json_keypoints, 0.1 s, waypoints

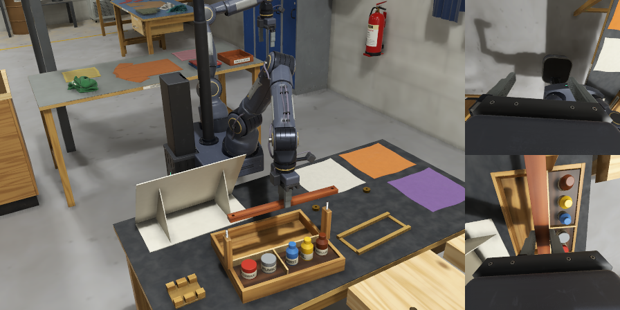R -15 -662 229, 1 0 -100, -4 -100 0, 27. L 407 272 483, 0 0 -100, 0 -100 0, 110. Base. Camera -620 -1711 1060, 33 81 -48, 92 -40 -4
{"right": {"points": [-16.0, -662.0, 349.1, -14.3, -638.8, 229.0, -16.1, -685.9, 229.1]}, "left": {"points": [407.6, 271.8, 602.6, 407.4, 206.8, 482.6, 407.4, 336.8, 482.6]}, "base": [0.0, 0.0, 0.000]}

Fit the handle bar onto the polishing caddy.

{"right": {"points": [-42.3, -677.0, 347.1, -41.5, -667.8, 227.0, -42.3, -687.9, 227.2]}, "left": {"points": [407.7, 272.0, 602.5, 407.5, 207.0, 482.6, 407.6, 337.0, 482.5]}, "base": [0.1, 0.0, 0.001]}
